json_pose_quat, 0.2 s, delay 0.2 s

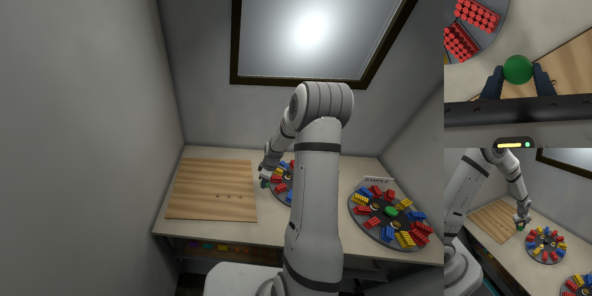R 545 -1 100, 0 1 -100, -90 43 1, 43. Base. Camera 7 158 807, 73 8 -67, 10 -99 0
{"arm": {"position": [0.545, -0.001, 0.100], "rotation": [0.001, -0.532, 0.847, 0.005], "gripper": 0.043}, "base": [0.000, 0.000, 0.000]}

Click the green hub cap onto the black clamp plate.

{"arm": {"position": [0.588, -0.112, 0.100], "rotation": [0.001, -0.509, 0.860, -0.002], "gripper": 0.033}}
